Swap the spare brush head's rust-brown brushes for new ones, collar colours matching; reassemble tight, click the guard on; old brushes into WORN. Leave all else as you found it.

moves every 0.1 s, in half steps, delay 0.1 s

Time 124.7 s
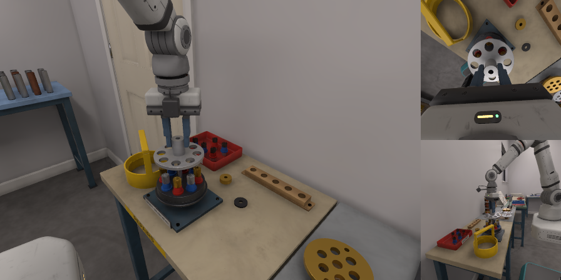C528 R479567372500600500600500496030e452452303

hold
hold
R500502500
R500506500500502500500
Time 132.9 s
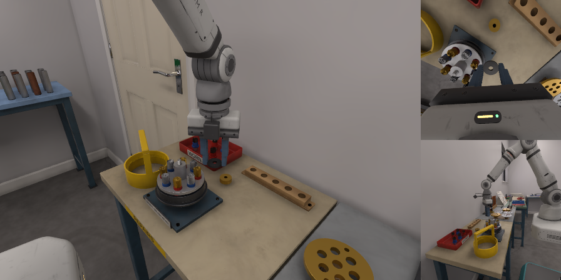C528 R499578370501600500599499486035e464458311

R407474507498478501500
R421492506500482500500
R447508505
R471514503501496502500
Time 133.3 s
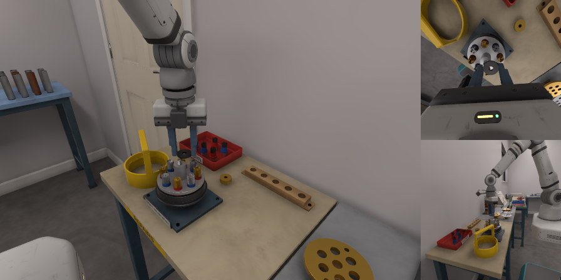C528 R481573371501600500600499500035e455453307

R490510501
hold
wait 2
R501502502
R501506502
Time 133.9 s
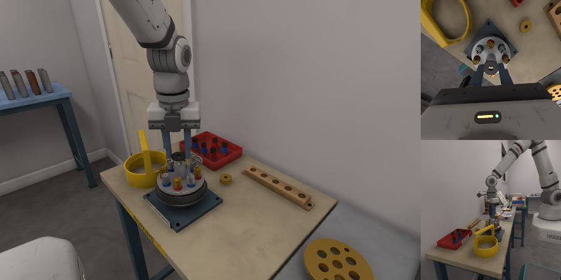C528 R479575372500600500600500501035e454453307

R500514500
R500520500
R500522500
R500522500
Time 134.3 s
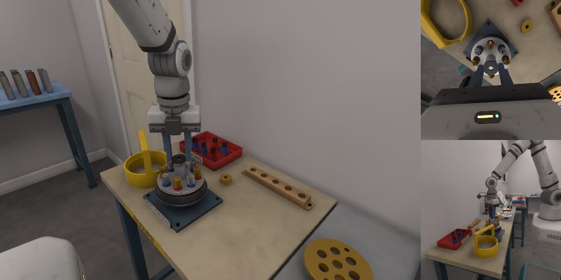C528 R479577372500600500600500501035e454454309

R503514500
R504506502
R503502503
R498502504
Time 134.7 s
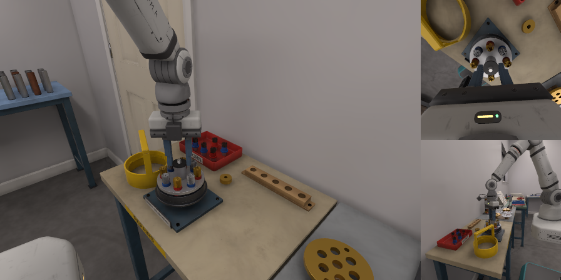C528 R479580372500600500600500501035e455455311

R496502501
R496502495
R499502493
R503502495
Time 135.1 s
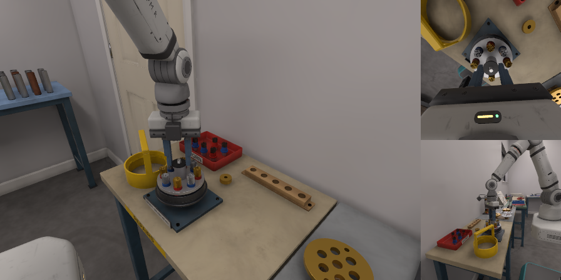C528 R479580372500600500600500501034e455455311

hold
R501500504
hold
hold
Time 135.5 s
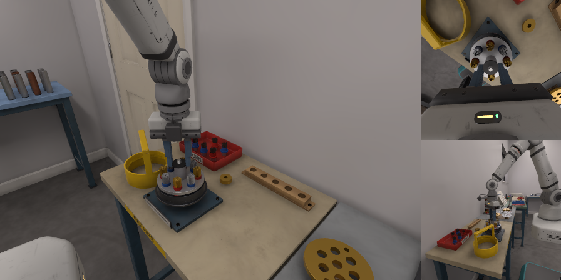C528 R479580371500600500600500501033e455455311

hold
R501500502500500500515
hold
hold
hold
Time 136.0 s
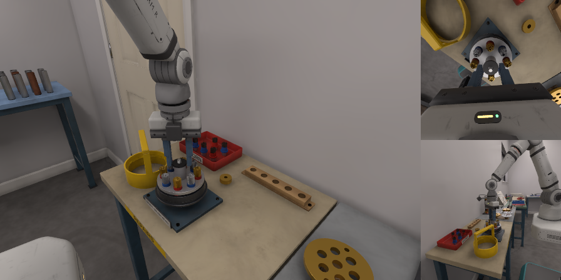C528 R479580372500600500600500501042e455455311

hold
hold
R500490500
R503474500500498500500
R512462508500494500496
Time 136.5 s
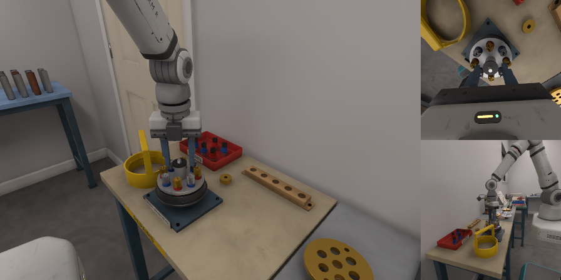C528 R480580372500600500600500501048e455455311

R527458517500486500500
R544472528500474500500
R563492538500458500500
R574516545499446498500
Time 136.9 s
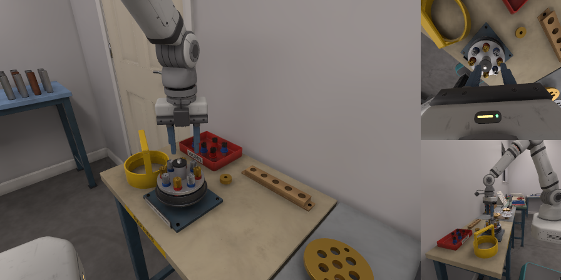C528 R484573375500600500599500510044e456455309

R577538548499440498500
R571554545500442500500
R566566542500450500500
R555576535502462499500
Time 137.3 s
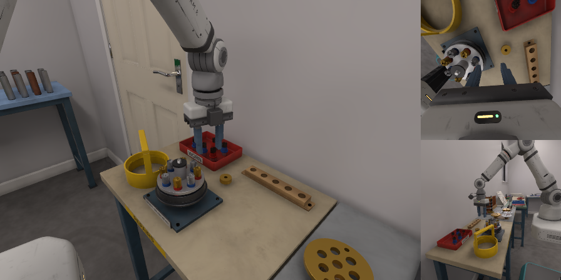C528 R499579384500600499588501548044e465463320

R543580527502476499500
R527572517502486499500
R515556508
R505536503
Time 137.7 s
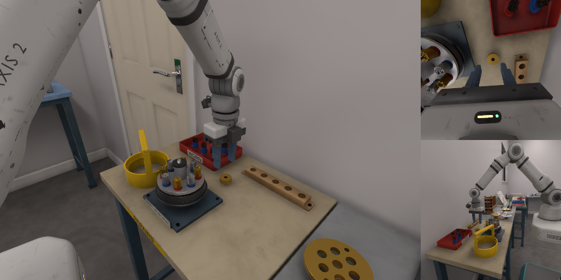C528 R508594390500600500577501564044e474473330

hold
hold
hold
hold
